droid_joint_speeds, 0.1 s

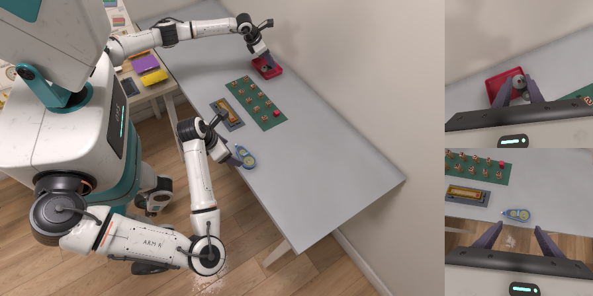R joints 62 19 -70 120 -138 99 62, 440 9 116, 46 19 -87, 39 -92 1, 90. L joints 64 46 -54 53 -119 57 8, 708 488 80, 58 6 -81, 11 -99 0, 36. Torso joints 349. Base. Camera 344 -427 866, 8 52 -85, 99 -14 0

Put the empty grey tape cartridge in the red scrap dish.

[0.00, 0.00, 0.00, 0.01, 0.00, 0.00, 0.00, 0.30, 0.24, -0.29, 0.01, -0.87, -0.03, -0.11, -0.18, 1.00, 0.000, 0.000, 0.000, 0.00]
